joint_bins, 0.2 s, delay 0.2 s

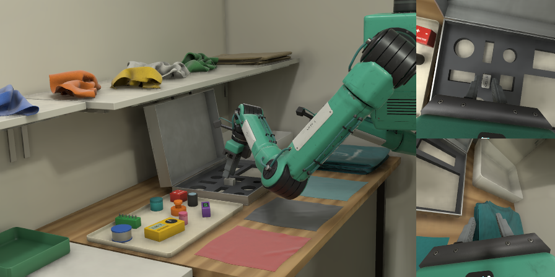R joints -16 24 -18 138 -33 -93 5, 409 -345 106, 59 -55 -59, 1 -73 69, 49. L joints 39 2 -55 89 17 -95 48, 598 -67 60, 37 -4 -93, -14 -99 -1, 28. Torso joints 677. Base. Camera -28 1687 585, 36 -91 -21, -93 -36 -4

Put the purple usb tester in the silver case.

128 128 128 128 128 128 128 113 126 145 132 142 142 134 105 65 128 128 128 128
